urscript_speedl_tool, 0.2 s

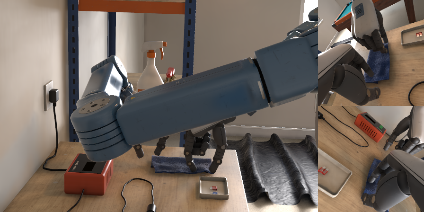R 150 566 1518, -1 100 0, -100 -1 2, 20, tips 21 37 177, 21 95 178, 9 62 106, -14 57 94, -30 55 85. L -15 528 1538, 0 100 -1, -88 0 -48, 20, tips 21 -37 177, 22 -96 179, 9 -61 105, -14 -57 94, -30 -55 85. Camera 589, 1 24 97, 100 -3 0

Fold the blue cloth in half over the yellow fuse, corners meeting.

speedl(in_tool([0.000, 0.009, -0.001, 0.00, 0.00, 0.00]), a=5) # right
rq_move(231) # right
set_thumb([-0.001, 0.010, 0.000]) # right
set_index([0.001, -0.016, 0.000]) # right
set_middle([0.000, 0.000, 0.000]) # right
set_ring([0.000, 0.000, 0.000]) # right
set_little([0.000, 0.000, 0.000]) # right
speedl(in_tool([0.000, 0.000, 0.000, 0.00, 0.00, 0.00]), a=5) # left
rq_move(218) # left
set_thumb([0.000, 0.000, 0.000]) # left
set_index([0.000, 0.000, 0.000]) # left
set_middle([0.000, 0.000, 0.000]) # left
set_ring([0.000, 0.000, 0.000]) # left
set_little([0.000, 0.000, 0.000]) # left
